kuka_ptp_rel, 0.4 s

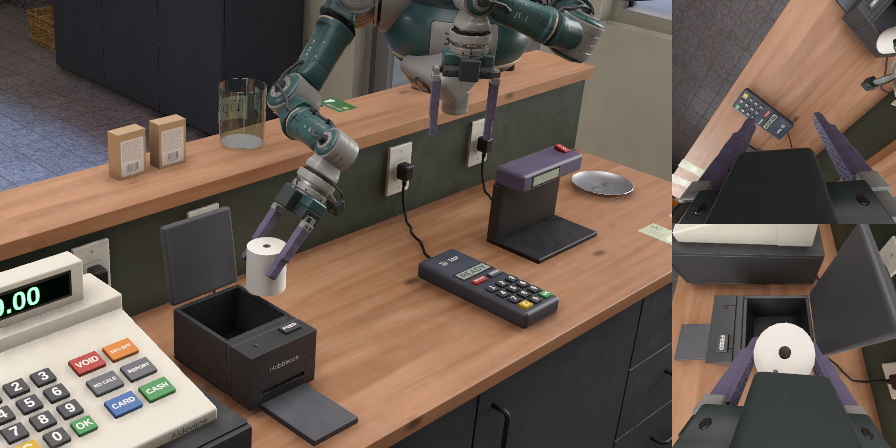R joints 38 30 -42 77 6 -84 80, 462 -340 174, 38 -51 -77, -79 -61 1, 64. L joints 92 -1 -69 72 85 -111 72, 348 -18 386, 0 0 -100, 0 -100 0, 80. Torso joints 800. Camera 2033 -238 990, -91 1 -42, -1 100 5

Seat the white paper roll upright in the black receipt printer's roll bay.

R: PTP_REL {A1 7.97, A2 -1.51, A3 0.98, A4 -21.08, A5 4.73, A6 17.48, A7 -13.00}
R: GRIP(53.0)
